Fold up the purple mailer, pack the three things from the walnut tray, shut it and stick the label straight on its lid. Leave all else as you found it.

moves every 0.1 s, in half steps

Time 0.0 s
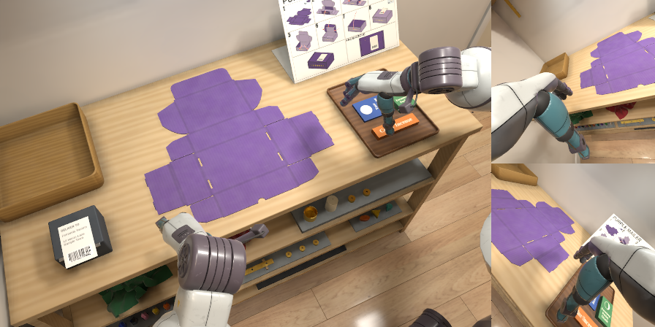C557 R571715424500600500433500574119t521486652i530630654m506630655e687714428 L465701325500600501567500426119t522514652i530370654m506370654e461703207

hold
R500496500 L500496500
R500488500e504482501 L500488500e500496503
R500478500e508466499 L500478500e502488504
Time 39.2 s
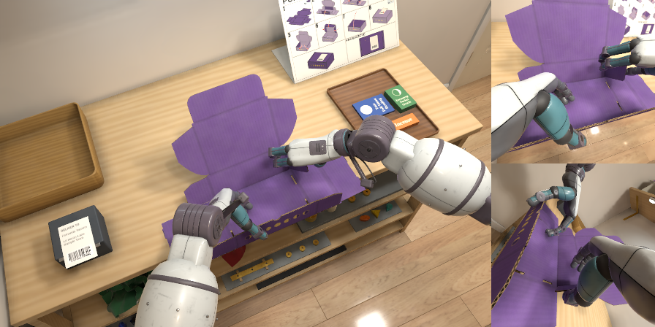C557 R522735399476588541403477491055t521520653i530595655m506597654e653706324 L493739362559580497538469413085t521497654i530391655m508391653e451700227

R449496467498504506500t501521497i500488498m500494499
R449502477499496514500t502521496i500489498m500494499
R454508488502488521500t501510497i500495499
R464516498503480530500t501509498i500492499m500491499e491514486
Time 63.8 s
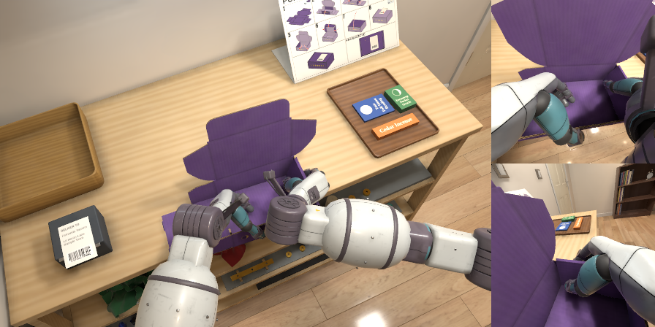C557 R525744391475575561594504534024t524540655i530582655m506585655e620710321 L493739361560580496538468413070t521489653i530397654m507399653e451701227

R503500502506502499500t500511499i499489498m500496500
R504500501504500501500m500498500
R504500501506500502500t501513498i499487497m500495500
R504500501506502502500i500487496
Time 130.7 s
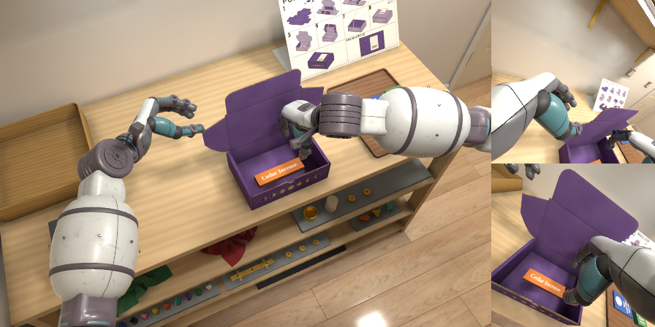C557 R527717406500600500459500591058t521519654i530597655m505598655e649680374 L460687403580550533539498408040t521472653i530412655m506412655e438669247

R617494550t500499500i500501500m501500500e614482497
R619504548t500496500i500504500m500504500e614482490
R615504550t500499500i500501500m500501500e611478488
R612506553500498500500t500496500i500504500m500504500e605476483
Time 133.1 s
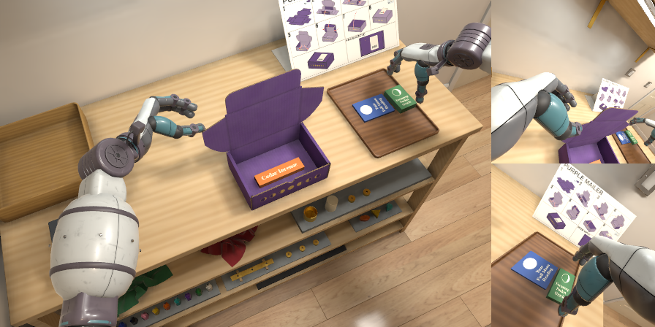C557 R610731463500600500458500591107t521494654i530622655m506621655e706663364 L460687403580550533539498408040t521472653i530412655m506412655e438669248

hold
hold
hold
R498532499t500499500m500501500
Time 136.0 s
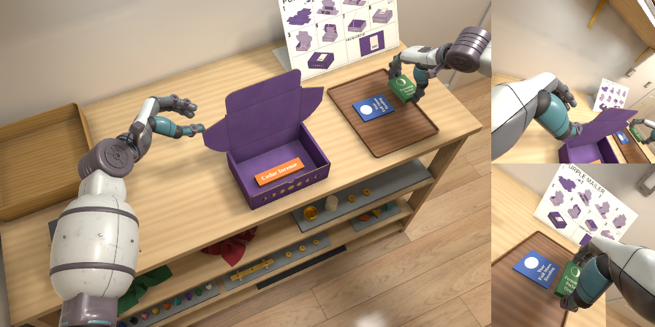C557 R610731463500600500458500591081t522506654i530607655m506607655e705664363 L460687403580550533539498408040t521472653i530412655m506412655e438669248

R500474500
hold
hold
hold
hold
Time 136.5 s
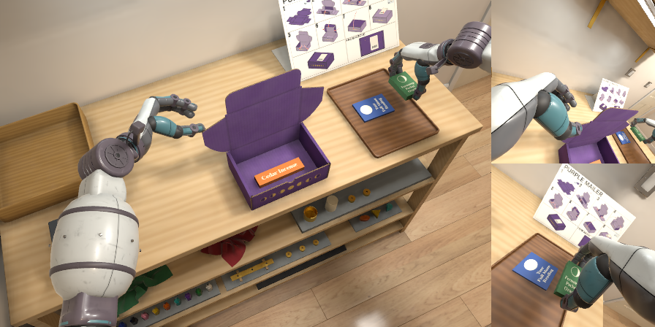C557 R610730463500600500458500591081t521506654i530607655m506607655e706663364 L460687403580550533539498408040t521472653i530412655m506412655e438669248

hold
L497500498
hold
hold
hold
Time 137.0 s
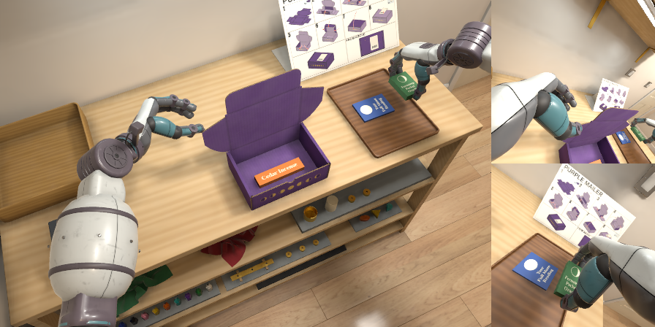C557 R610730463500600500458500591081t521506654i530607655m506607655e706663364 L460687403580550533539498408040t521472653i530412655m506412655e438669247

R473474475500480500500
R444454448500460500500
R419454428503452500500e497482510
R409474418500452500500
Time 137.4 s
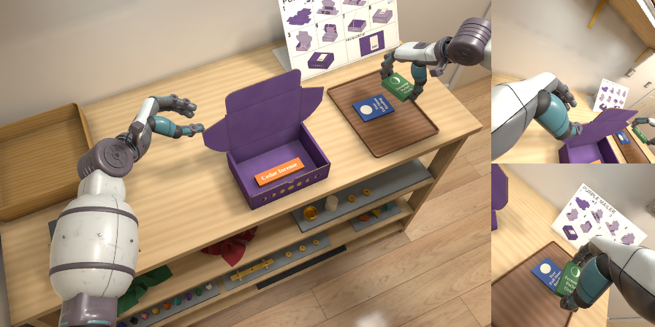C557 R602724456500600500443500582081t521506654i530607655m505607655e706661364 L460686403580550533539498408040t521472653i530412655m506412655e438669247

R403486413500452500500
R402486414499452502500
R402488414499452502500
R402486414498452499500e456506522
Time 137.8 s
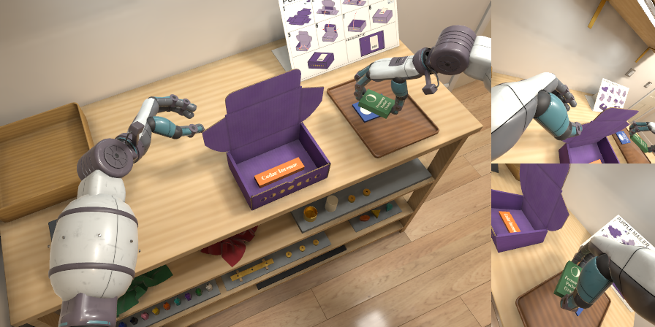C557 R580720437500600501416500554081t521506654i530607655m505607655e700662367 L460687403580550533539498408040t521472653i530412655m506412655e438669247

R402488414498452499500e448504526
R399488418499452502500e440508528
R393494423499452502500e426516530
R388498432500452500500e410516530
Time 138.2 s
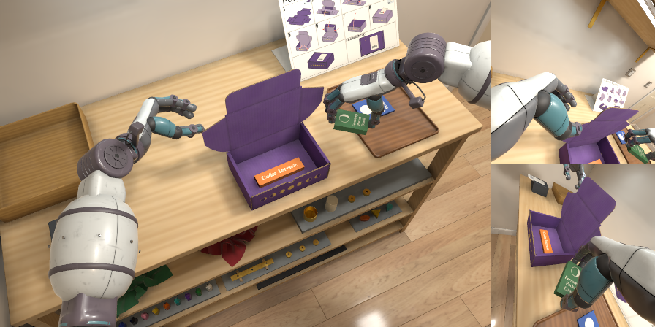C557 R559719420500600501403500523081t521506654i530607655m505607655e688664373 L460687403580550533539498408040t521472653i530412655m506412655e438669247

R384502441498452499500e396516530
R382504447500452500500e387516528
R381508449500452500500e379516525
R380508451500452500500e374512519
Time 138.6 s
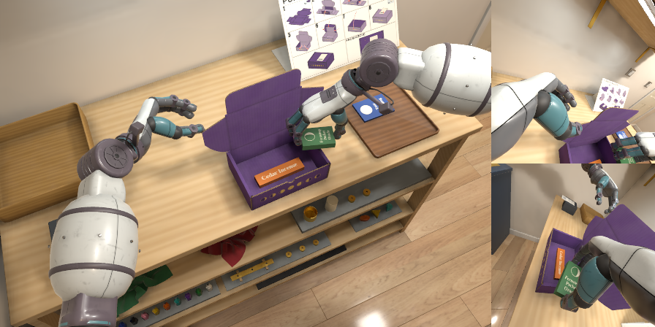C557 R535720408501600500401501488081t521506654i530607655m505607655e666668379 L460687403580550533539498408040t521472653i530412655m506412655e438669247

R379504452499454502500e369506512
R389504455500456500500e374502506
R431506469500472500500e419502502
R474500488
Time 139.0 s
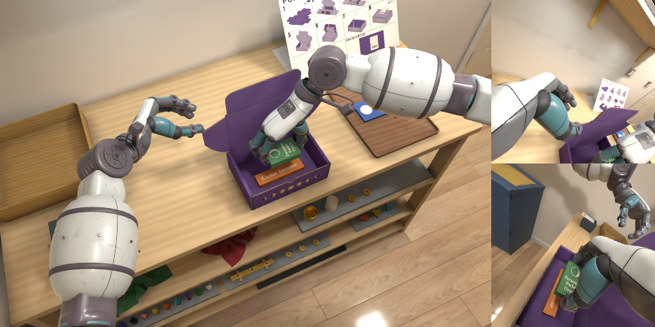C557 R514721400501600500409500460081t521506654i530607655m505607655e641668380 L460687403580550533539498408040t521472653i530412655m506412655e438669247

hold
hold
hold
hold
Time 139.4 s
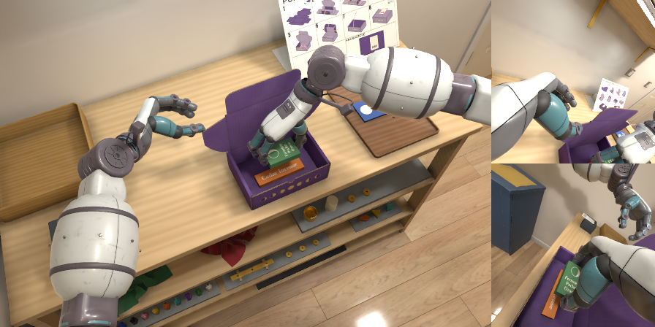C557 R514721400500600500408500460081t521506654i530607655m505607655e641668380 L460686403580550533539498408040t521472653i530412655m506412655e438669247

R497500500 L496502499
R497500500
L500500500
hold
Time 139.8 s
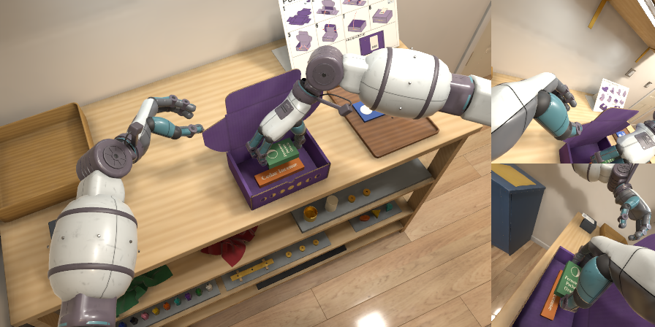C557 R513721400500600500408500460081t521506654i530607655m505607655e641668380 L460687403580550533539498408040t521472653i530412655m506412655e438669247

hold
hold
R503528502
R504558505
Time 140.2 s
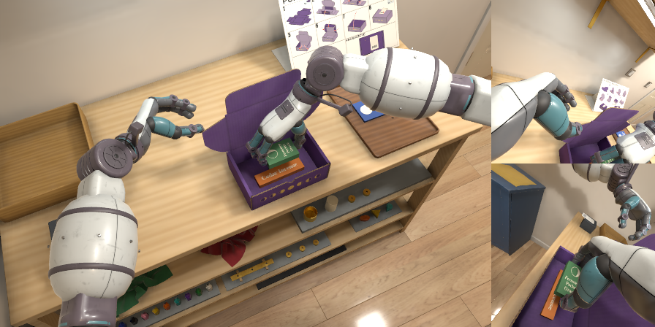C557 R514723400500600500408500460081t521506654i530607655m505607655e641669380 L460687403580550533539498408040t521472653i530412655m506412655e438669247

R505578504500498500500
R500570503t499515500m501493499
R500552500
R500532500
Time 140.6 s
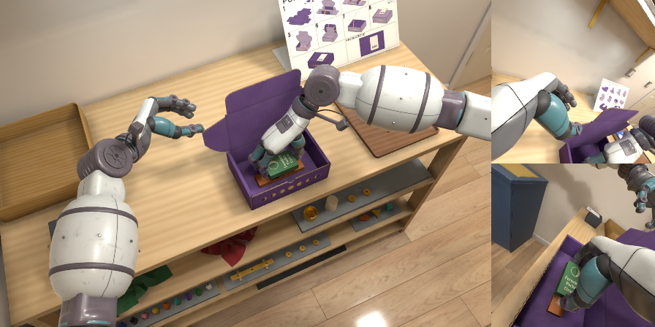C557 R514737400500600499409500459081t521506654i530607655m506607655e640676377 L460687403580550533539498408040t521472653i530412655m506412655e438669247

R500520500
R500520500t500511500i499493500m500494499
Rt500504500i500498500m500498500
Rt500499500i500501500m500501500
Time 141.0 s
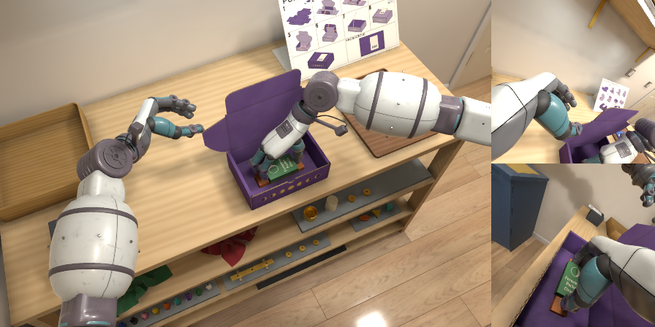C557 R514741400500600500409500459082t521505653i530607655m506607655e639678376 L460687403580550533539498408040t521472653i530412655m506412655e438669247

R500498500
Ri500501500m500501500
Rt500499500i500501500m500501500
R500500500t500498500i500503500m500503500
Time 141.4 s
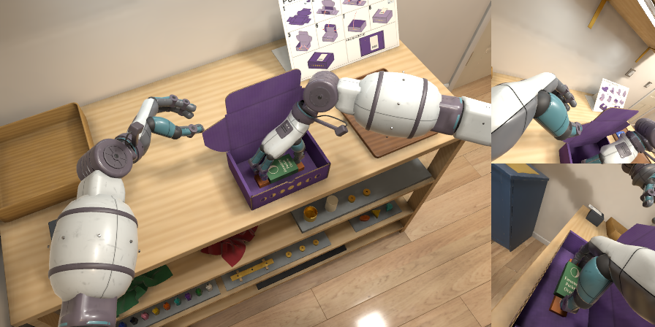C557 R514741400500600500409500459085t521503653i530609655m506609655e639678376 L460687403580550533539498408040t521472653i530412655m506412655e438669247

Rt500493500i500508500m500508500
Rt501494500m500508500
Rt501497500
R500490500t501500500i500503500m500503500e504490505
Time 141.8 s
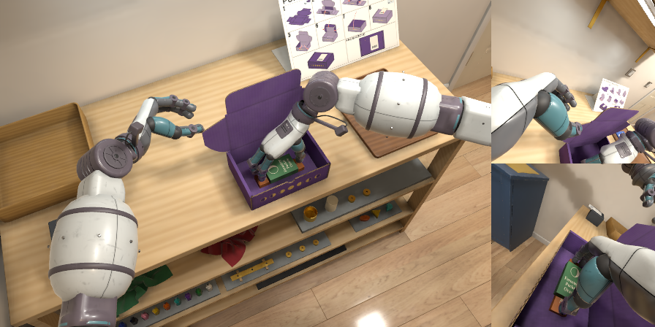C557 R514741400500600500409500459098t521497653i530616655m506616655e639678376 L460687403580550533539498408040t521472653i530412655m506412655e438669247

R500444500t500499500i500504500m500503500e511470516
R508392503500502500500e519452524
R538380516t500496500i500504500m500505500e544448525
R574406528t500498500i500502500m500502500e567458517
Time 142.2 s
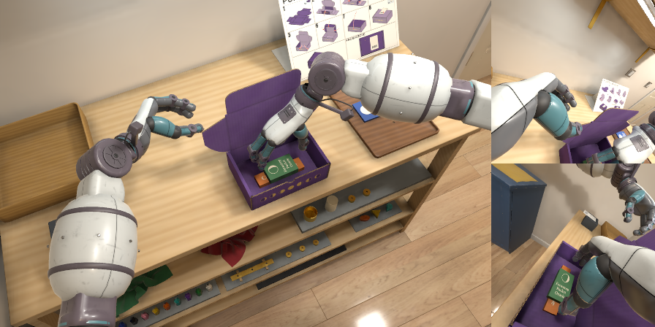C557 R517724402500600501408500460104t521496653i530621655m506620655e644669380 L459686403580550533539498408040t521472653i530412655m506412655e438669247

R608452543t500495500i500504500m500505500e590476507
R625482553t500498500i500502500m500502500e600486497
R634504557498502499500t500495499i500504499m500505499e603492489
R631506558t500498500i499502500m500503500e596490484
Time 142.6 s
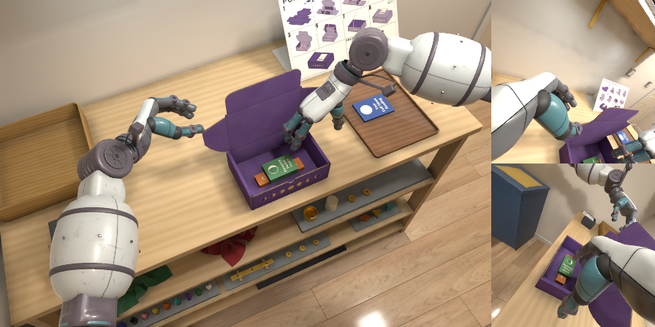C557 R541717411500600501408500460112t521492653i530625655m506624655e664666380 L460687403580550533539498408040t521472653i530412655m506412655e438669247

R626512566498502499500t500495499i500505499m500505500e582490484
R618518575e565492486
R606528591e542494491
R594534602500502500500e517496498
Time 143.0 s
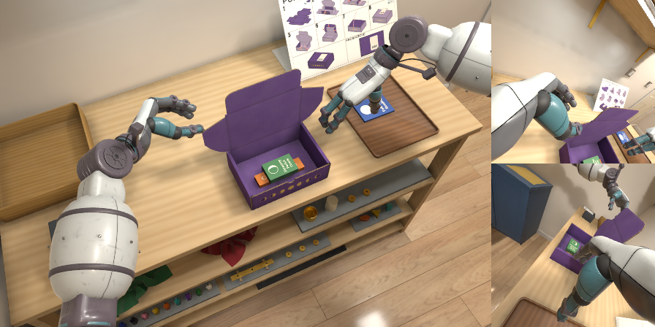C557 R566721426499600500408499461119t521487652i530629654m506629655e678664377 L460687403580550533539498408040t521472653i530412655m506412655e438669247

R586538606
R585540608501502498500
R583542609
R577538602502502497500
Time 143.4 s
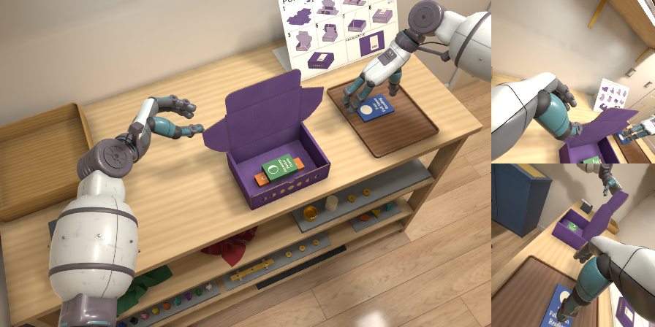C557 R584729448499600499408499462119t521487652i530629654m506629655e675664378 L460687403580550533539498408040t521472653i530412655m506412655e438669247

R550524564
R517510525e490490507
R500500503
hold
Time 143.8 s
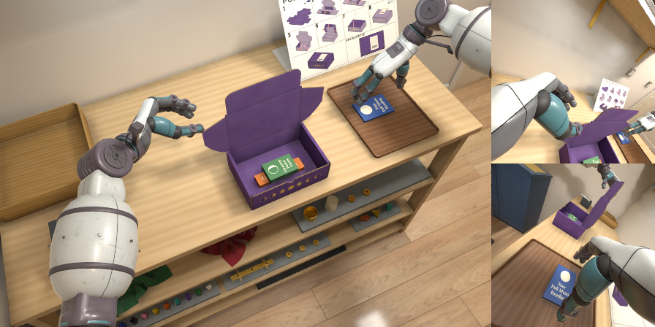C557 R590732457500600500407500462119t521487652i530629654m506629655e672663379 L460687403580550533539498408040t521472653i530412655m506412655e438669247

hold
hold
hold
R502502501
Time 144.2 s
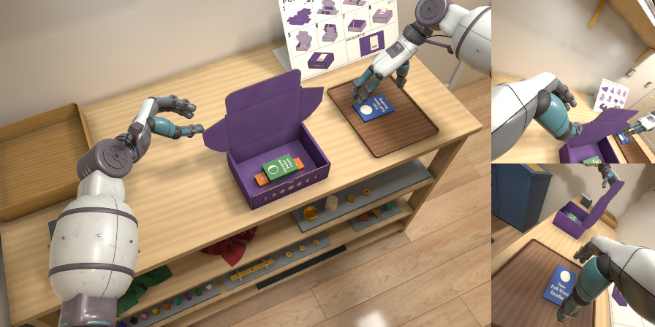C557 R590732457500600500407500463119t521487652i530629654m506629655e672663379 L460687403580550533539498408040t521472653i530412655m506412655e438669247

hold
hold
hold
Ri499500500m500499500
Ri497500500m500482499
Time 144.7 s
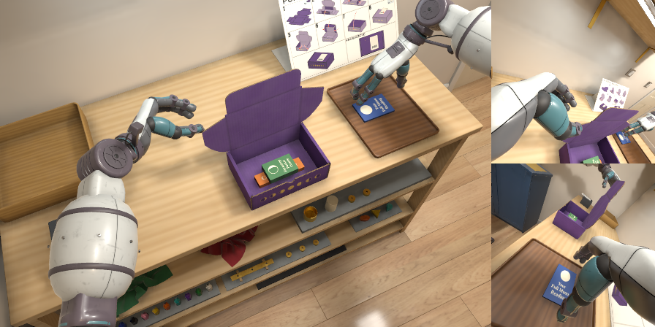C557 R590732457500600500407500463119t521487652i530629654m506629655e672663379 L460687403580550533539498408040t521472653i530412655m506412655e438669247

Ri494500499m500446483
Ri493501499m502431455
Ri494501499m503449445
Rm502477460
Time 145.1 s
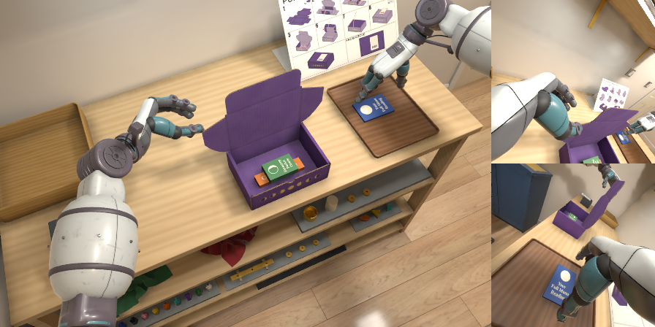C557 R590732457500600500407500463087t521487652i522630653m508558606e672663379 L460687403580550533539498408040t521472653i530412655m506412655e438669247

hold
Rm500498492
hold
R497518500i500499500
